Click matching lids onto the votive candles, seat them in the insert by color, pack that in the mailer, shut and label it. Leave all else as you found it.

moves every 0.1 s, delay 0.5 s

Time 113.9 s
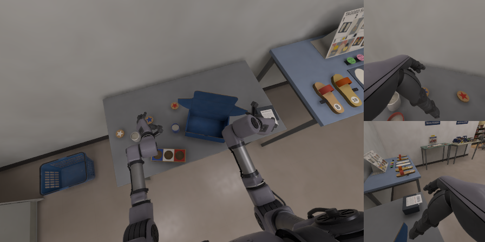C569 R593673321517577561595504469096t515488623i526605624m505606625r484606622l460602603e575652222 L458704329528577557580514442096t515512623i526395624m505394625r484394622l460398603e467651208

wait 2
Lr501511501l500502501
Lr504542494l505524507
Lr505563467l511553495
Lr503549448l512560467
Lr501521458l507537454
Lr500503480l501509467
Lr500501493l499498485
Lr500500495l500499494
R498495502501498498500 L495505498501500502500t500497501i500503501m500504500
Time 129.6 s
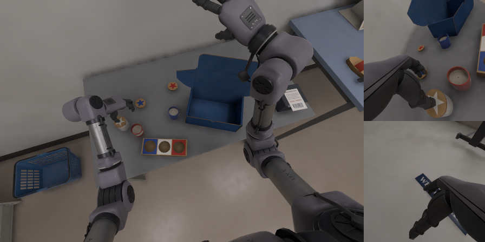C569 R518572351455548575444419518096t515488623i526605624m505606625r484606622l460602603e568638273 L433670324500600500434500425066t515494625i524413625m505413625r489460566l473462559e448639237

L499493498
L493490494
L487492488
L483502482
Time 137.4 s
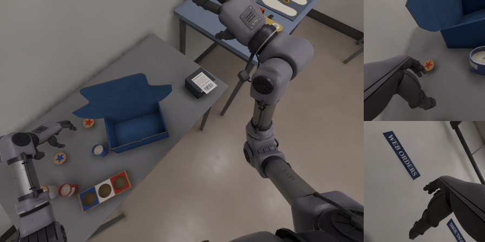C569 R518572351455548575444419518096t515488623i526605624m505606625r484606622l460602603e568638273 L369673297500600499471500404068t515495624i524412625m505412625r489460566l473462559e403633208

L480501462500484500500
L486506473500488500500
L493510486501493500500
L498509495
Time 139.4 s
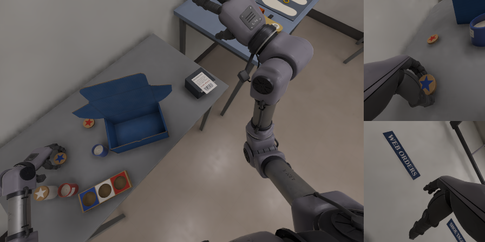C569 R518572351455548575444419518096t515488623i526605624m505606625r484606622l460602603e568638273 L357686275500600500505500400053t515487624i524419625m505419625r489460566l473462559e399631182

Lt502470493i499515497m500514496r500500497
Lt502474495i499514498m500513497r500500497l500500497
Lt502479497i499511499m500511498r500500497
Lt502483497i499509499m500508498r500500497l500500498
Lt502487498i499507499m500506499r500500497l500499498
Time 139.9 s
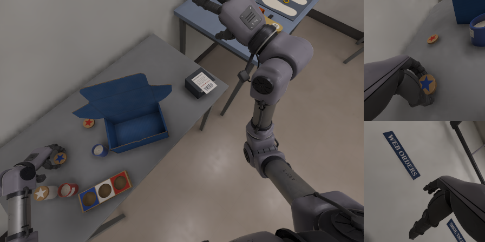C569 R518572351455548575444419518096t515488623i526605624m505606625r484606622l460602603e568638273 L357686275500600500505500400050t515485624i523420625m505421625r489460565l473463558e399631182

Lt502491499i500505499m500505499l500499498
L501498500t501493500i500504500m500503500r500499498l500499498
L506491501l500499499
L513482501t501490499i500505500m500504499r500499499l500499499
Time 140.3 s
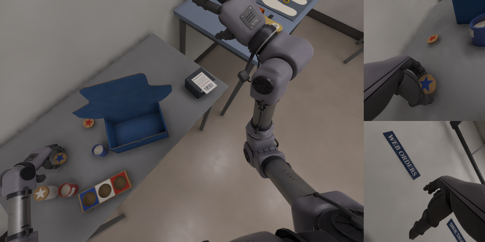C569 R518572351455548575444419518096t515488623i526605624m505606625r484606622l460602603e568638273 L357686275500600500505500400049t514485624i523421625m505421625r489460561l473463555e399631182

L527477503t501488498i499506499m500506498r500499499l500499499
L540477505r500499498l500499499
L548480507i499507499m500506499
L550481509t501487498r500499499
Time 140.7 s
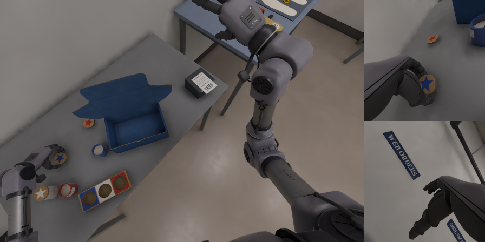C569 R518572351455548575444419518096t515488623i526605624m505606625r484606622l460602603e568638273 L357685275500600500505500400051t515486625i523420625m505421625r488459558l473462552e398631181

L549482510
L550483511
L550485512t501488499
L549487511
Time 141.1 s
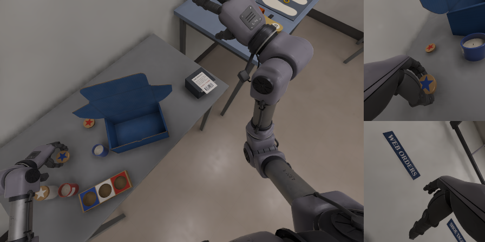C569 R518572351455548575444419518096t515488623i526605624m505606625r484606622l460602603e568638273 L370676276500600500505500400050t515486624i523421625m505421625r488458557l472460551e402633177

L537495508t500489499i500506500m500505499
L523502504499500500500
L511504502
L505503501t501489499
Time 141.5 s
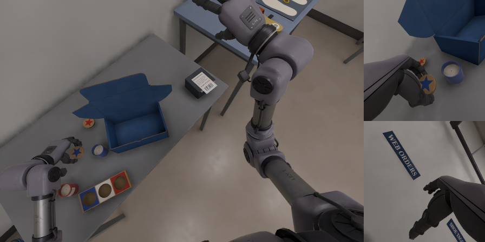C569 R518572351455548575444419518096t515488623i526605624m505606625r484606622l460602603e568638273 L390669280500600500505500400050t515485624i523421625m505421625r488457556l472460551e416643183

hold
hold
hold
L499506499
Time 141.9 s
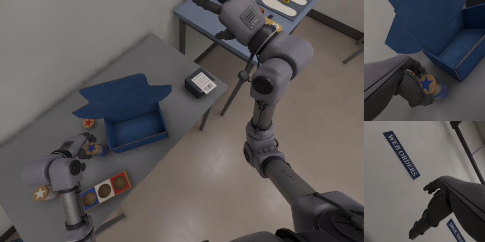C569 R518572351455548575444419518096t515488623i526605624m505606625r484606622l460602603e568638273 L404667283500600500506500400050t515486624i523421626m505421625r488457556l472460551e431650190

L499512499t501492499i500504499m500504499
L500514499t500497500i500501500m500501500
L501511500t500501500i500499500m500499500
L500507500
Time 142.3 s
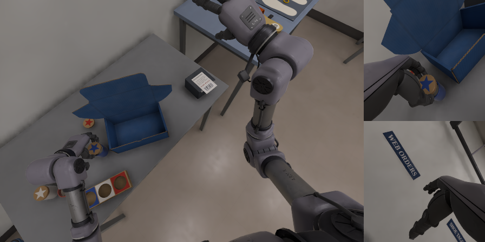C569 R518572351455548575444419518096t515488623i526605624m505606625r484606622l460602603e568638273 L405668283500600500505500400050t515486624i523421626m505421625r488457556l472460551e432650190

Lt500501500i500499500m500499500
Lt500501500i500499500m500499500
L500500500t500503500i500497500m500497500
Lt500506500i501494500m500494500r500501503l500501502
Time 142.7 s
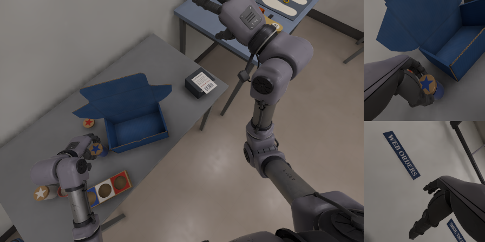C569 R518572351455548575444419518096t515488623i526605624m505606625r484606622l460602603e568638273 L404673283500600500505500400052t515487624i524420626m505420625r488457556l472460551e433650188

Lm500494500r500501505l500501504
Lr500501505l500501504
L500499500r500501505l500501505
L500494500r500501505l500501504
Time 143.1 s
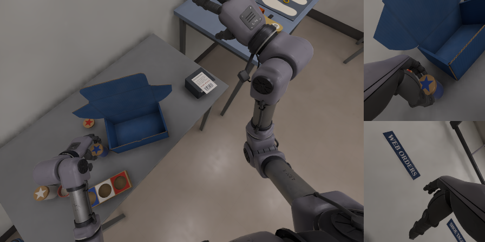C569 R518572351455548575444419518096t515488623i526605624m505606625r484606622l460602603e568638273 L404673283500600500505500400055t515489624i524418626m505419625r488457556l472460551e433650188

L500487501r500501504l500501503
L499486509
L499489518l500500501
L499495524
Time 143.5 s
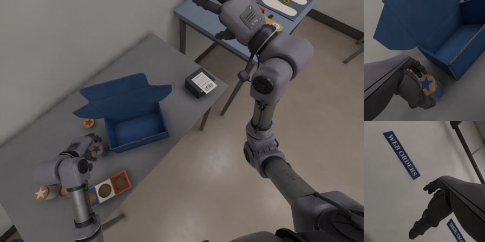C569 R518572351455548575444419518096t515488623i526605624m505606625r484606622l460602603e568638273 L404673283500600500505500400066t515494624i524413626m505413625r488459562l473462556e433650188

L499500524
L499505515
L500509506
L501514497
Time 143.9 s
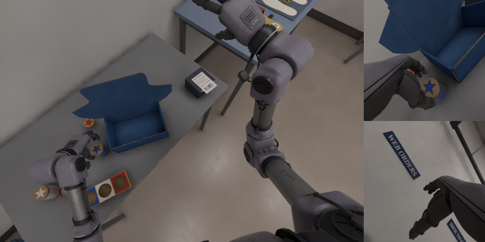C569 R518572351455548575444419518096t515488623i526605624m505606625r484606622l460602603e568638274 L404669286500600500505500400066t515494624i524413626m505413625r489460566l473462559e433650193

L503517494
L503518493
L504516494
L502505496
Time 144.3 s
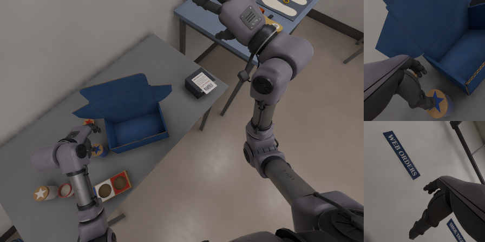C569 R518572351455548575444419518096t515488623i526605624m505606625r484606622l460602603e568638273 L404670293500600499505499400066t515494624i524413626m505413625r489460566l473462559e435650201

L501493498
L500490491t501501501
L500491483
L500500476
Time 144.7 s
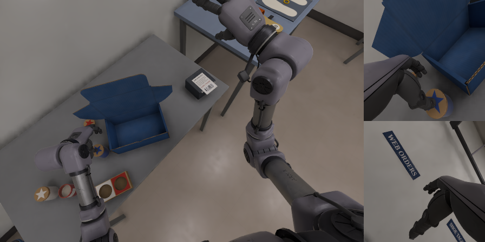C568 R518572351455548575444419518096t515488623i526605624m505606625r484606622l460602603e568638273 L404671293500600498506498400066t515494624i524413626m505413625r489460566l473462559e436650200

L501506476i500501500m500501500
L501511484t500497500i500504500m500505500
L501513494
L500509500i500505500m500505500
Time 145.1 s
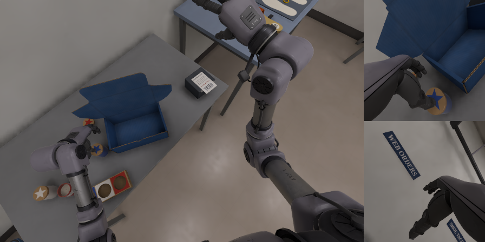C569 R518572351455548575444419518096t515488623i526605624m505606625r484606622l460602603e568638273 L404668289500600499505499400066t515494625i524413626m505413625r489460566l473462559e434650197

Lt500497500i500504500m500503500
L500501500
Lt500497500i500503500m500503500
Lt500497500i500500499m500503500
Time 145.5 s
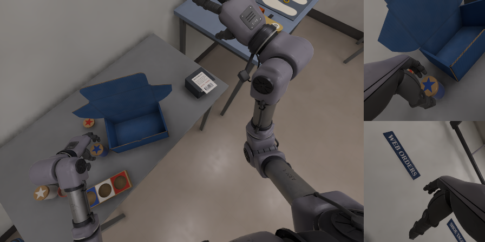C569 R518572351455548575444419518096t515488623i526605624m505606625r484606622l460602603e568638274 L404672283500600500505500400061t515492625i524416626m505417625r489460566l473462559e432650188

Lt500496500i500499500
Li500499500m500501500
Lt500490499i500506500m500506499r500500499l500500499
Lt501478496i499513499m500512497r500500497l500500497
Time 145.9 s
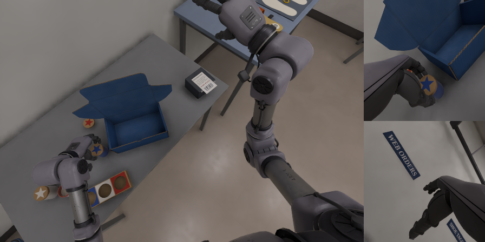C569 R518572351455548575444419518096t515488623i526605624m505606625r484606622l460602603e568638273 L404673283500600500505500400055t515489625i524419626m505420625r489460566l473462559e433650188

Lt502469492i499516497m500517495
L500495500t502475495i499512498m500514496r500500497l500500498
L500489500t502479496m500513497r500500497l500500498
L499489501t502485498i499509499m500510498l500500498
L499493500t501489499i499507500m500508499r500500497l500500498
Lt501491499i500505500m500506499l500499498
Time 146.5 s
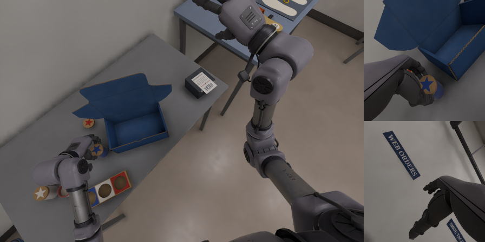C569 R518572351455548575444419518096t515488623i526605624m505606625r484606622l460602603e568638273 L404673283500600500505500400049t515485624i523421625m505422625r489459563l473462557e433650188

L500498500t500493499i500504500m500505499r500499497l500499498
Lt500494499i500503499m500504499r500499499
Lt500495499i500502499r500499500
Lt501493500i500503500r500500501l500500501
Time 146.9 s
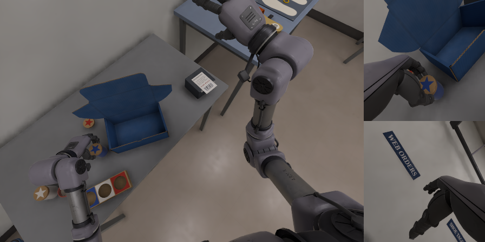C569 R518572351455548575444419518096t515488623i526605624m505606625r484606622l460602603e568638273 L404670283500600500505500400050t515486625i523422625m505422625r489459560l473462555e432650189

Lt501489499i500504500m500505499l500499500
Lt501487499i500505500m500506499r500499499l500499499
Lr500499498
L500503500t501489499l500499498
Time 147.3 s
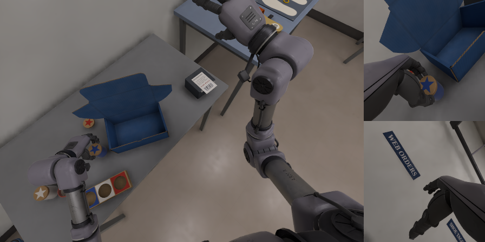C569 R518572351455548575444419518096t515488623i526605624m505606625r484606622l460602603e568638273 L404670283500600500505500400051t515488624i523422625m505423625r488459558l473461553e431650189

L500507500t500491499i500504499m500505498
L500509500t500496500i500502500m500502500l500500501
L500508500t500501500i500499500m500499500r500500501
L500506500
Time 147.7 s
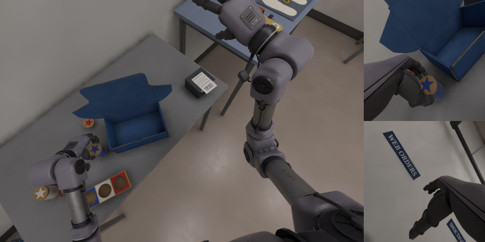C569 R518572351455548575444419518096t515488623i526605624m505606625r484606622l460602603e568638273 L404670283500600500505500400050t515487624i523422626m505422626r488458557l472460552e431650189

Lt500501500i500499500m500499500
Li500499500m500499500
Lt500502500i500497500m500497500
Lt500506500i501494500m500493500r500501502l500501501
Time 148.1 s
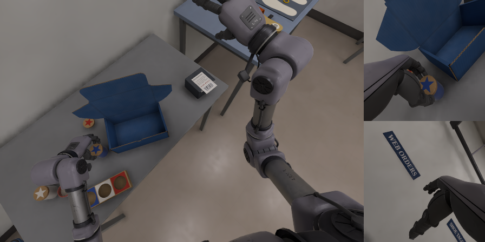C569 R518572351455548575444419518096t515488623i526605624m505606625r484606622l460602603e568638273 L404673283500600500505500400052t515488624i523421626m505421626r488458557l472460552e433650188

Lt500506500i501493500m500492500r500501505l500502503
L499499500t500500499i500499500m500498500r500502506l500501504
L496491502500502500500t500501500i500498500m500498500r500501505l500501504
L489485506500505500500i500498500m500498500r500501503l500501504
L474487513500509500500r500500502
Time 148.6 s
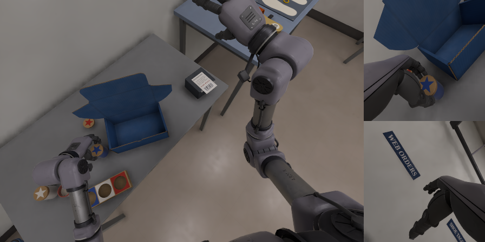C569 R518572351455548575444419518096t515488623i526605624m505606625r484606622l460602603e568638273 L404673283500600500505500400059t515491624i524417626m505418626r488458558l472460553e433650188

L462495521500512500500
L457501528500514500500r500500501
L462506534501516500500
L471509540501517500500
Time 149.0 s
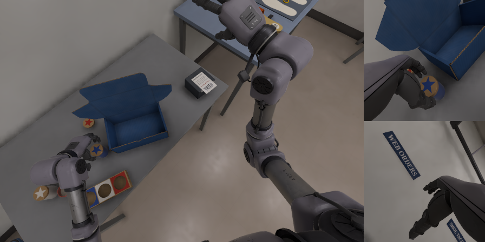C569 R518572351455548575444419518096t515488623i526605624m505606625r484606622l460602603e568638274 L403670284500600500502500400066t515494624i524413626m505413626r489460565l473462558e429649189

L480510545501517500500
L489508549500515500500
L496507549500514500500
L500508536500511501500
